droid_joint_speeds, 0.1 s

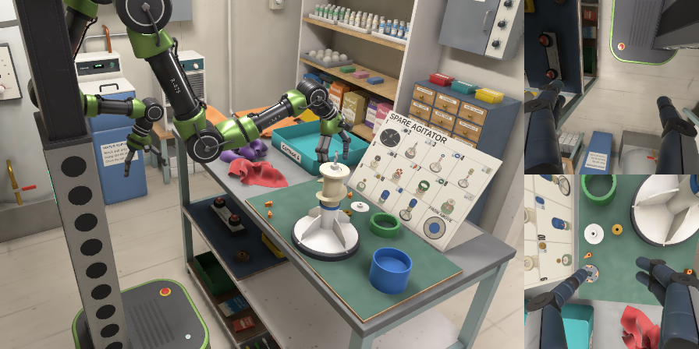R joints 9 13 100 1 -70 157, 611 -335 1033, 6 -25 -97, -99 -16 -2, 68, tips 0 -43 146, 12 42 147, -12 42 147. L joints 0 -39 116 0 -111 0, 153 220 844, 10 0 -99, -99 0 -10, 126, tips 0 75 145, 12 -74 147, -12 -74 147. Torso joints 759. Base. Camera -195 -1216 1645, 45 74 -50, 86 -50 3

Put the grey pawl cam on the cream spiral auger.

[-0.05, 0.33, -0.92, 0.19, 0.44, 0.25, 0.46, 0.000, 0.000, 0.000, 0.000, 0.000, 0.000, 0.000, 0.000, 0.000, 0.00, 0.00, 0.00, 0.00, 0.00, 0.00, 0.00, 0.000, 0.000, 0.000, 0.000, 0.000, 0.000, 0.000, 0.000, 0.000, 0.000, 0.000, 0.000, 0.00]
